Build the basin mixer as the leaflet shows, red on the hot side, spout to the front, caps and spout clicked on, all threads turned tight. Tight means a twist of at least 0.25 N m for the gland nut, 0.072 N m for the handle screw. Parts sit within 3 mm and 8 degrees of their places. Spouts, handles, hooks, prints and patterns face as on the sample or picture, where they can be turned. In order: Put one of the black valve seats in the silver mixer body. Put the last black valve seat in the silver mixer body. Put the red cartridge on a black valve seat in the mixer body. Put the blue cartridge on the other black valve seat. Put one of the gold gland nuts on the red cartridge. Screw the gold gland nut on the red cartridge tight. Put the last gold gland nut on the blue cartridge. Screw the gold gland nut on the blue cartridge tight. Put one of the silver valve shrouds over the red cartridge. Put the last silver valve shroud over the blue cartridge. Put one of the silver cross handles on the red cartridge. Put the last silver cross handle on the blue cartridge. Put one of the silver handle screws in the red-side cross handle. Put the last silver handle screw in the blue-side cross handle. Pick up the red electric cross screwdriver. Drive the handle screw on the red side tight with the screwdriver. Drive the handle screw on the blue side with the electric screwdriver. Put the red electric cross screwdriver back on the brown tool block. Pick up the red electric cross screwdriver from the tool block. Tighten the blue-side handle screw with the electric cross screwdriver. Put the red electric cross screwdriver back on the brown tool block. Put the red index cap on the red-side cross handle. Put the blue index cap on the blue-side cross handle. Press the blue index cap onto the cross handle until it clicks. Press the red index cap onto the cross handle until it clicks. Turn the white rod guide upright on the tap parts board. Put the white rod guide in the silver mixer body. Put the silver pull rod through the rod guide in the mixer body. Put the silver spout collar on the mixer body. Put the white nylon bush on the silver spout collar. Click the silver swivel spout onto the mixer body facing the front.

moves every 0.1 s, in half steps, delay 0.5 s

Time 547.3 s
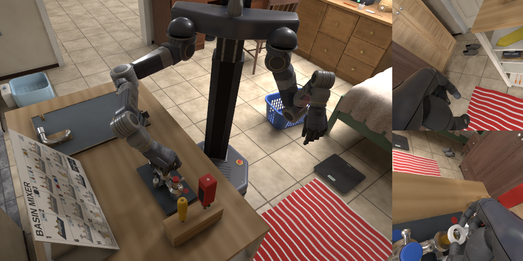C543 R479689397499600500598501482016t517525607i517567608m506545562r490543556l478542551e436644472 L616685435500600500517500599018t515476625i515431625m506456574r490460566l478461559e629700497

R500508502
R500514502
R500520502
R500524502
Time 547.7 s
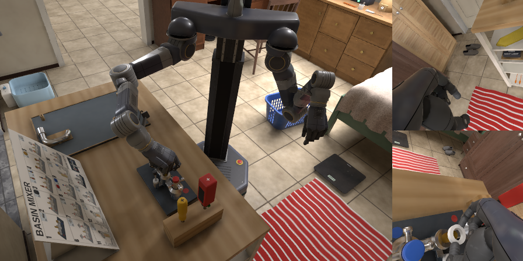C543 R478690397498600498598502482016t517525607i517567608m506545562r490543556l478542551e435644473 L616685435500600500517500599018t515476625i515431625m506456574r490460566l478461559e629700497

R500522502
R498516502
R498508502
hold
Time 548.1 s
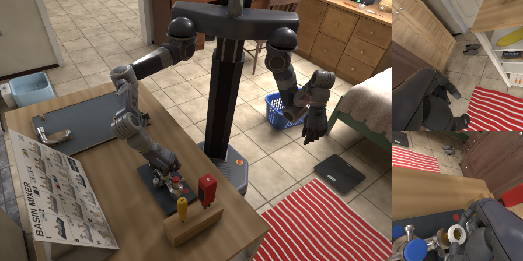C543 R478693396498600498598502482016t517525607i517567608m506545562r490543556l478542551e435646473 L617685435500600500517500599018t515476625i515431625m506456574r490460566l478461559e629700497

hold
hold
R500496502t500503499i500497499
R500494502t500499500i500499500
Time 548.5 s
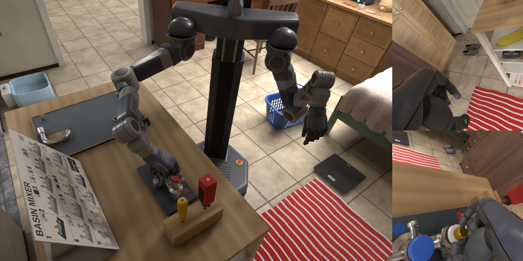C543 R478697396498600498598502482016t517525607i517567608m506545562r490543556l478542551e436648473 L617685435500600500517500599018t515476625i515431625m506456574r490460566l478461559e629700497

R500488502t500498500i500501500e500488498
R501486504t500497500i500502500
R501490504t499496500i499504499
hold
Ri500503500m500499504r500499502l500499501
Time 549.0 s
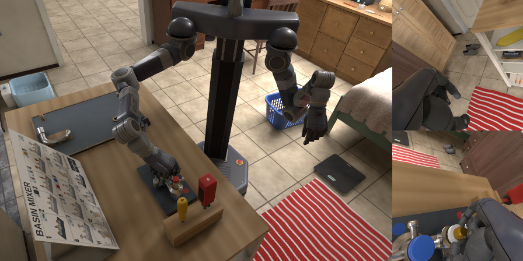C543 R478696396498600498598502482017t517525607i517568608m506545562r490543556l478542551e436648473 L617685435500600500517500599018t515476625i515431625m506456574r490460566l478461559e629700497

Rm500499506r500500504l500500503
R498496502m500500506r500499504l500499504
R498482502t501501499m500500506r500497504l501497504
R500466502m500500505r500497504l501498505
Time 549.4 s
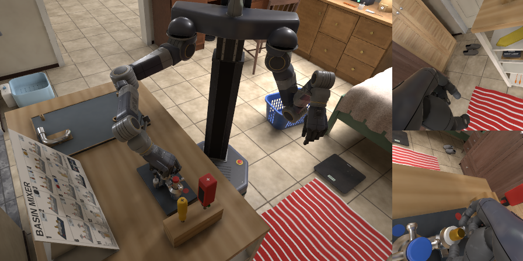C543 R478695397498600498598502482023t516520607i517572607m506545562r490543556l478542551e435646473 L617685435500600500517500599018t515476625i515431625m506456574r490460566l478461559e628700497

R500458502m500499505r500499505
R500458502
R500472502r500500502l500500501
Rr500500501l500500501
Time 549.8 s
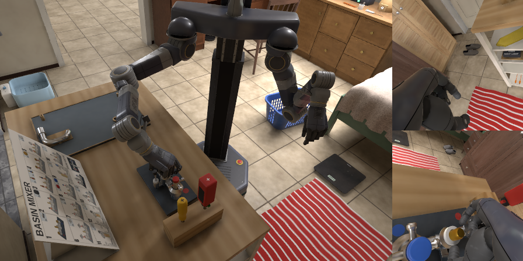C543 R478693397498600498598502482024t516520607i517573608m506544569r490541560l478540555e435646473 L616685435500600500517500599018t515476625i515431625m506456574r490460566l478461559e628700497

Rr500500501
hold
hold
Rt500498504i499504505
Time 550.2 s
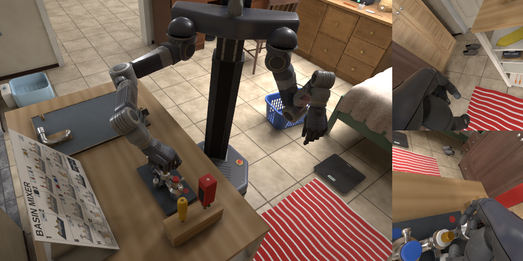C543 R478685397498600498598502482022t517521606i517573608m506543574r490540565l479539559e435642473 L617685435500600500517500599018t515476625i515431625m506456574r490460566l478461559e628700497

Rt502490513i498514514
Rt500479517i498525516
Rt499472512i499526509
Rt499477504i501516502
Rt498488500i501507499
Rt499495499
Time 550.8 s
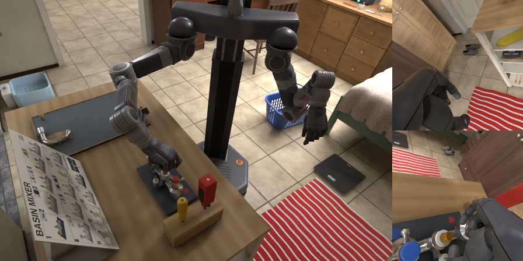C543 R478685397498600498598502482028t517518611i516579615m506543574r490540566l479539560e435642473 L617685435500600500517500599018t515476625i515431625m506456574r490460566l478461559e628700497

Rt499499500
R499496504t499508501i500496501
R495482505500504500500t500511501i500488502
R485466507498508502500t500514501i500489501e487476513
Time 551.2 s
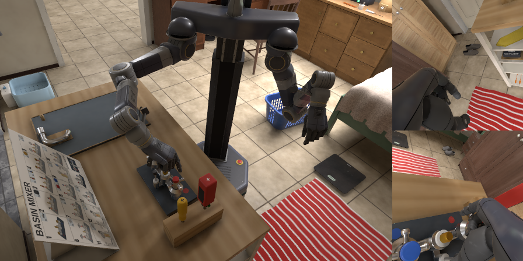C543 R478685397498600498598502482071t516488623i515606624m506543574r490540566l479539560e435642473 L617685435500600500517500599018t515476625i515431625m506456574r490460566l478461559e628700497

R461468519498516509500i500486500
R439478528497524513500i500488500
R425490533497530515500i500487500
R422498534496532517500t500502498i500487500e459482563
R424504534496532517500t500509499i500488500e465484561
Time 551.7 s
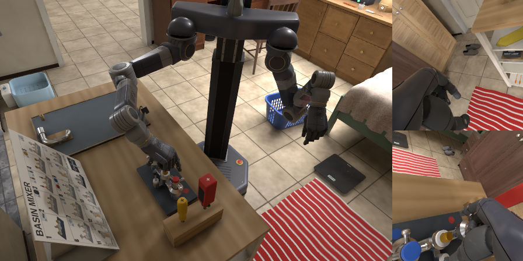C543 R478684397498600498598502481064t515493624i515600625m506543574r490540566l479539560e435642473 L617685435500600500517500599018t515476625i515431625m506456574r490460566l478461559e628700497

R427506533498532517500t500511500i500495500e470484556
R429506532497532515500t500512500i500496500e475484553
R431506530496532517500t500511500
R433506529496534517500t500502500i500495500
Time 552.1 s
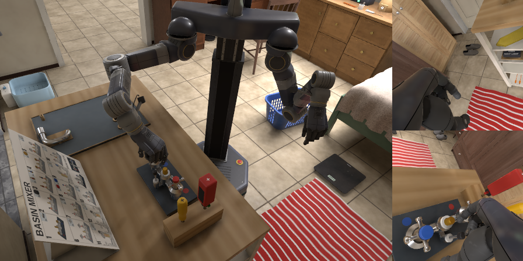C543 R463679403487599497592511462044t515504625i515582625m506543574r490540566l479539560e425636486 L616685435500600500517500599018t515476625i515431625m506456574r490460566l478461559e628700497

R435508529496534517500t501512498i502484497m500500498r500500498l500500498
R434506527496532517500t500501500i500499500m500501500r499500500l501500500e490482537
R434506527496532517500t501513498i501491498m500500499r500500499l501500499e492478537
R436506527496534517500t499498501i498508501m500500501r500500501l500500501e494482530
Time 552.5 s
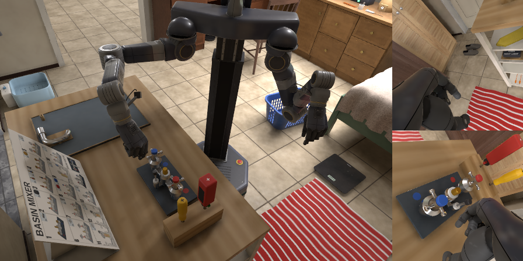C543 R447681409475597499578520440027t515516624i515573625m506543574r490540566l479539560e419633498 L616685435500600500517500599018t515476625i515431625m506456574r490460566l478461559e628700497

R438506526498534517500i499506501e496482528
R438506526498532517500e497484523
R436506527496532517500e499484521
R438508526496532517500
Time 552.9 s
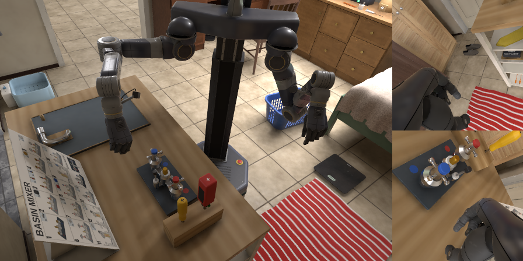C543 R432682415462593504557527422016t516524624i516565625m506544573r490540565l479539559e416629508 L616685435500600500517500599018t515476625i515431625m506456574r490460566l478461559e628700497

R438506526496532517500
R438506524496532517500
R436506527496534517500e501490504
R436506527496534517500e502490498
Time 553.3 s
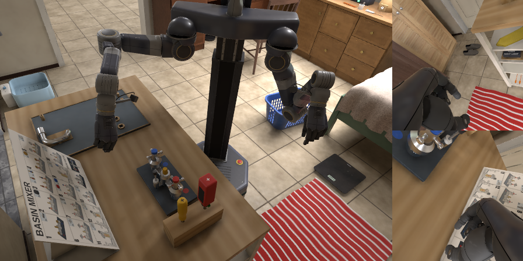C543 R417684421453587513532531410019t515523625i515571625m506543574r490540566l478539560e416626514 L616685435500600500517500599018t515476625i515431625m506456574r490460566l478461559e628700497

R436506525496532517500
R436508525498532517500
R434508527498534517500
R434506525496532517500e501502487
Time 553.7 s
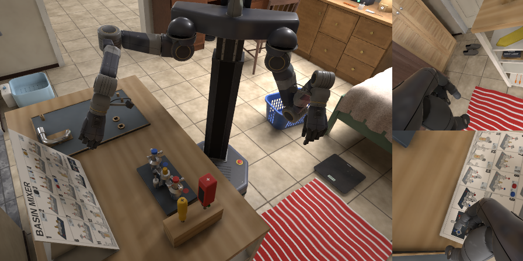C543 R403685427447582523505530405020t515522625i515571626m506543574r490540566l478539560e416624516 L616685435500600500517500599018t515476625i515431625m506456574r490460566l478461559e629700497

R434506527496532517500
R432506528496532519500
R430508528496532517500
R427508529496532517500
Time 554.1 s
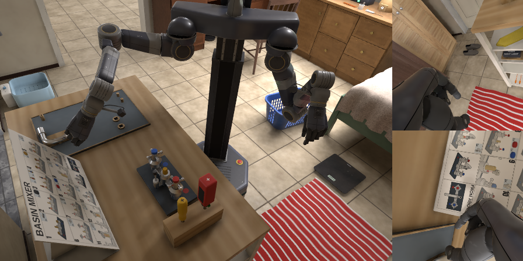C543 R388687433444575535477527406020t515522625i515571626m506543574r490540566l478539560e416625516 L616685435500600500517500599018t515476625i515431625m506456574r490460566l478461559e628700497

R427508529496534517500e504512470
R425510529498534517500
R423510530498532517500
R423518532496530517500
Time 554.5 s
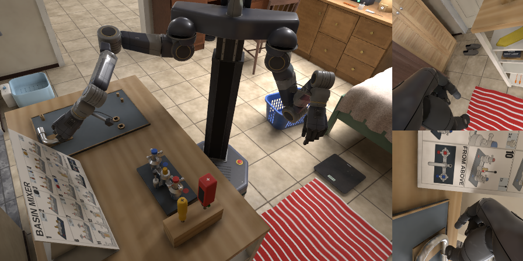C543 R373689439445569547452519415020t515522625i515571626m506543574r490540566l478539560e416627513 L616685435500600500517500599018t515476625i515431625m506456574r490460566l478461559e629700497

R430526528495528515500
R453534519498520511500
R476536512500512508500
R491524506
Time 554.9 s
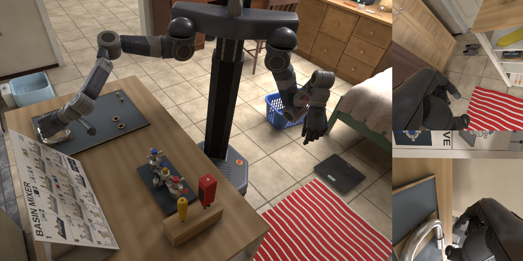C543 R357691446450564559430510430020t515522625i515571626m506543574r490540566l478539560e417631507 L616685435500600500517500599018t515476625i515431625m506456574r490460566l478461559e629700497

hold
hold
hold
hold
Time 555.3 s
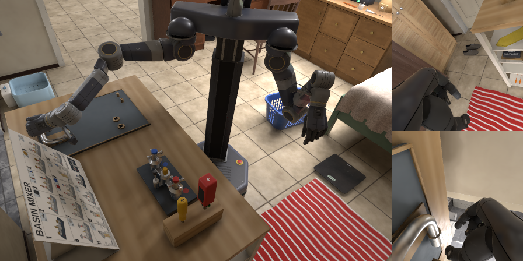C543 R344697451456561566417502444020t515522625i515571626m506543574r490540566l478539560e419640500 L616685435500600500517500599018t515476625i515431625m506456574r490460566l478461559e629700497

hold
R504498499
hold
hold
